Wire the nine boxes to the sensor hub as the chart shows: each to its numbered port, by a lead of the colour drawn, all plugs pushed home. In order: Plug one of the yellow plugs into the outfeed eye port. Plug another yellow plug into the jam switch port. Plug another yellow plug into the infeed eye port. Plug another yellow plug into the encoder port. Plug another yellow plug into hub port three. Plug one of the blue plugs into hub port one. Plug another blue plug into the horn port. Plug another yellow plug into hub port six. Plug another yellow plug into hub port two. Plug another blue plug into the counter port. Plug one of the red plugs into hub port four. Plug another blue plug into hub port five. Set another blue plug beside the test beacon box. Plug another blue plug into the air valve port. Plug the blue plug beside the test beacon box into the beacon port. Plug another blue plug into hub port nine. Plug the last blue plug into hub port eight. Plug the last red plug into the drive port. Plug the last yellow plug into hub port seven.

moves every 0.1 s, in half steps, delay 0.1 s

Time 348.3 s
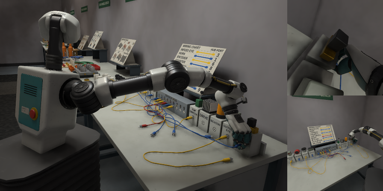C517 R609621461500600500540500408009t512533624i523557624m506558625r489543556l478541551e531544450

R504492499
R504490499t509526490m500488494
R504490502
hold
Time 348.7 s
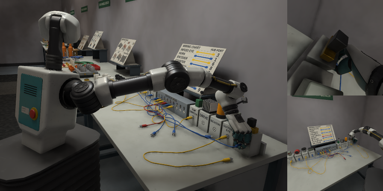C517 R609620460500600500540500408009t512533624i523556624m507557625r489543556l478541551e531544450

hold
R503492505t510526490m498488494
R505492504
hold
R506494501
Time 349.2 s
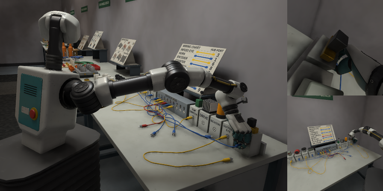C517 R609620461500600500540500408009t512533624i523557624m507557625r489543556l478541551e531545451

Rt511527489
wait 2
R500492500502500496500
R496492498
R493494497502500496500
R490494497
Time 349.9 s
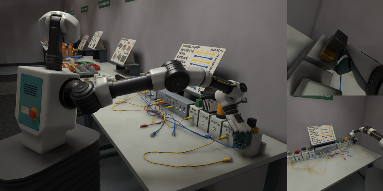C517 R609620461501600501540500408009t513533624i523557624m506557625r489543556l478541551e531543450

R492492496500500497500
hold
R495494496
hold
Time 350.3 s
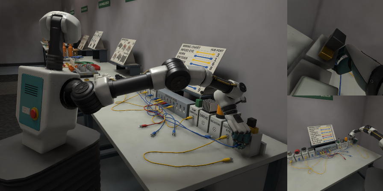C517 R609620461502600501541500409009t514533624i523557624m506557625r489543556l478541551e530542448

hold
hold
Rt505514495i499495498m499494497
Rt499500500i500500501m500499500
R495494496t500498500i500502500m500502500
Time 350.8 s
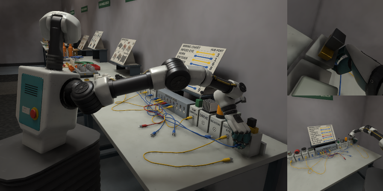C517 R609620460503600501541500409009t515532624i524557624m506557625r489543556l478541551e530542448

Rt500497500i500504500m500505500
Rt500497500i500506500m500508500r500499502l500499501
Rt500497500i500506501r501497503l501497503
Rt500499500r500498506l501498505
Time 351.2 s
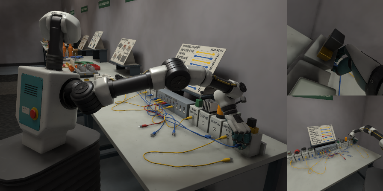C517 R609620460503600501540500409017t515528624i524560625m506560625r490543556l478541551e530541448

Ri500502500r500499504
Rt501501500i500501500
Rr500500502l500500502
R496486498r500500502
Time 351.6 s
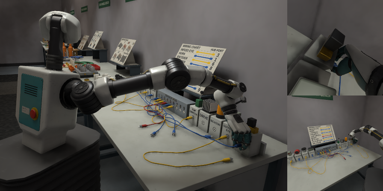C517 R609620460503600501540500408023t515527624i524565625m506566625r490540562l479539556e530542448

R496470498r500500502l500500502
R479458490r500500502l501500502
R446454475500498503500r500500502
R418460462498496504500
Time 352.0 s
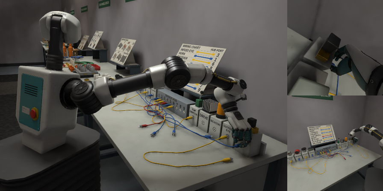C517 R608616459503600501540500409023t515528624i524565625m506566625r490540564l478539558e529538445

R404476457498494504500
R412492462498494504500
R446498479
R478498493
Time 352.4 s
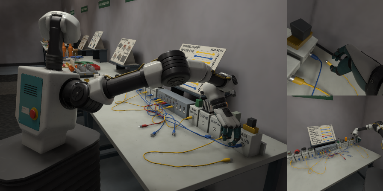C517 R593611452501600501543500410023t515528624i524565625m506566625r490540566l479539559e525533423

hold
hold
hold
hold
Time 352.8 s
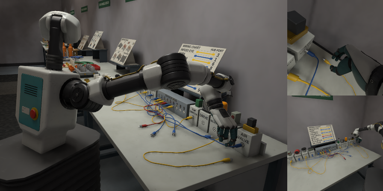C517 R589611451500600500544500410023t515528624i524565625m506566625r490540566l479539559e525534420

hold
R486500515502526496500t500498500i500502500m500502500
R476502532503552493500
R469502543500566490500i500502500
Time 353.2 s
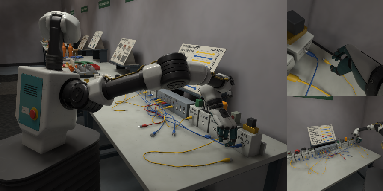C517 R588611451500600500543500410023t515528624i524565625m506566625r490540566l479539559e525533422

R471502542500564490500
R481500525501542494500
hold
hold
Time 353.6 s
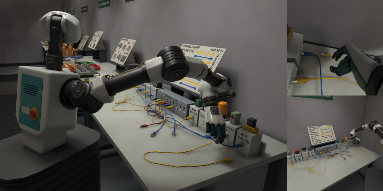C517 R583613459507600499499499400027t515526624i524568625m506567625r490540566l479539559e526530438

hold
hold
R496496501 B500501505
B502505519
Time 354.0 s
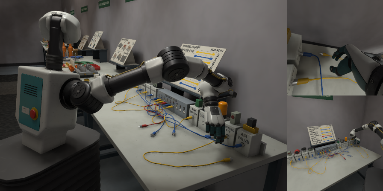C517 R583613459507600500498500400027t515526624i524568625m506567625r490540566l479539559e526531438

B504510536
B504513548
B504513549
B504510539
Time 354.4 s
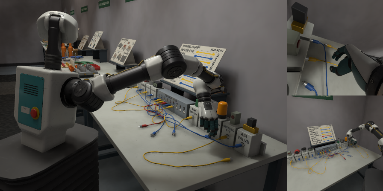C517 R581613475506600500505500400027t515526624i524568625m506567625r490540566l479539559e525530452

B502505521
hold
hold
hold
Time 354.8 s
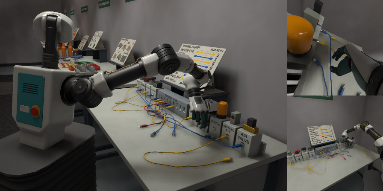C517 R575613494506600501515500401027t515526624i524568625m506567625r490540566l479539559e523531463

hold
hold
hold
hold
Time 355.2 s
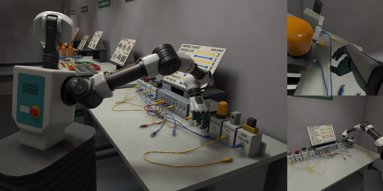C517 R576612494506600501515500401027t515526624i524568625m506567625r490540566l479539559e523530463

R519504506
R539518514500502500500
R551556520
R547586518500502497500
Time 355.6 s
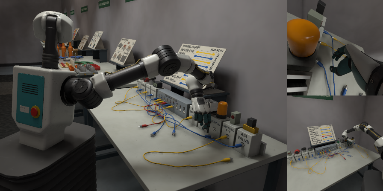C517 R580614495506600501514500401027t515526624i524568625m506567625r490540566l479539559e523533468

R529578509
R508546501
R497514500
hold
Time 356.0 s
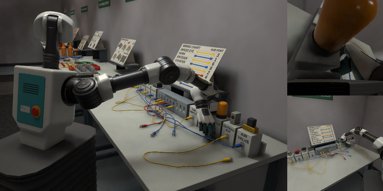C517 R587629498507600500513499401027t515526624i524568625m506567625r490540566l479539559e525544478

Rm500501501
hold
hold
R496500498t500505500i500495500m500496501
hold
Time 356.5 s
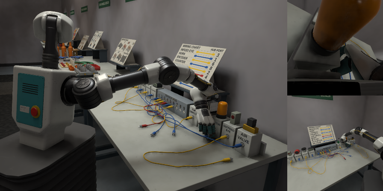C517 R586629498507600501513500401026t515526624i524568625m506567625r490540566l479539559e525544478

Ri500495500
Rt500504500i500495500m500495500
Rt500504500i500495500
Rt500499500i500499500m500496501
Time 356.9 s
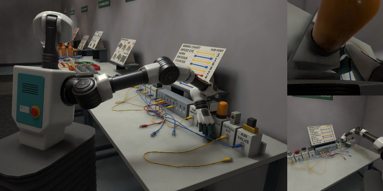C517 R586629498507600501513500401017t515531624i524562626m506563625r490540566l479539559e525544478

Rm500496501
Rm500496500
Rm500495501
hold
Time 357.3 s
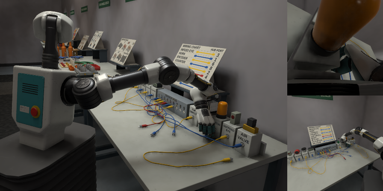C517 R586629498507600501513500401014t515529624i524561626m506557625r490540566l479539559e525544478

Rt500505499i500497499m499500500
Rt501514497i499493498m500497498r500500498l500501499
R489488495t501521494i498490497m500494496r500500497l500500497
R475460486t502521493i498490497m500492496r500500497
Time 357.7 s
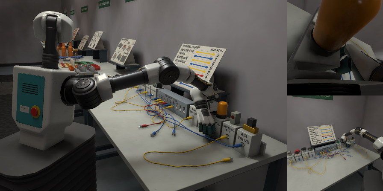C517 R586629498507600501513500401011t515531624i524559625m506556625r490540565l479539559e525544478

R467436470501502502500t502521492i498489496m499490495r500500497l501500497
R468430454499506506500m499489495r500500497
R474444450499508508500t502520493l501501498
R481464452498508511500r500501497l500501498
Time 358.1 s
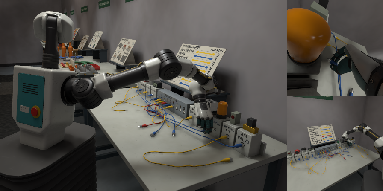C517 R582620493506600501512500401009t515532624i523559625m507556625r490540561l479539555e525536467

R482480471499494508500
R481488497498470504500t501522493m498491496r500501497l500500498
R475490517498452501500
R473490524500446500500t501522492r500501498l500501498
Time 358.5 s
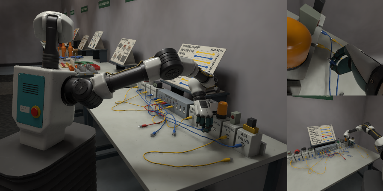C517 R578615487500600500517500401009t516531624i523558625m507554625r490541558l479540553e525534458

R477492519500458500500
R489494508500478500500
Rm500491495r499502499l500501500
hold
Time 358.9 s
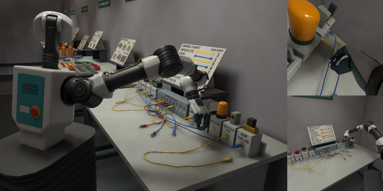C517 R574614491500600500544500410009t515532624i523558625m505555625r490542556l478541551e524531454

hold
hold
R520516508500482500500
R543534516500464500500
